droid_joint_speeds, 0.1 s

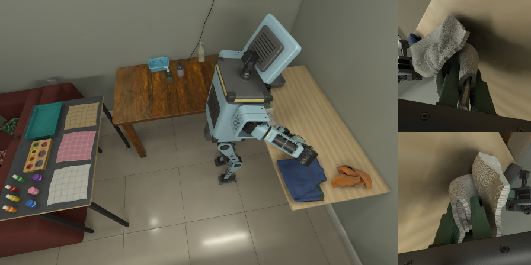R joints 86 42 -127 104 12 15 91, 345 -64 849, 0 86 -50, -66 38 65, 16. L joints 87 49 -129 104 3 21 97, 343 122 847, 0 -86 -51, 65 39 -65, 15. Torso joints 505. Base. Camera -349 -890 2207, 5 55 -83, 99 -15 -4

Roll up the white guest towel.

[-0.05, 0.00, 0.02, -0.02, -0.01, -0.01, -0.02, 0.91, -0.02, 0.01, 0.01, 0.01, -0.01, -0.01, -0.01, 0.92, 0.000, 0.000, 0.000, 0.00]
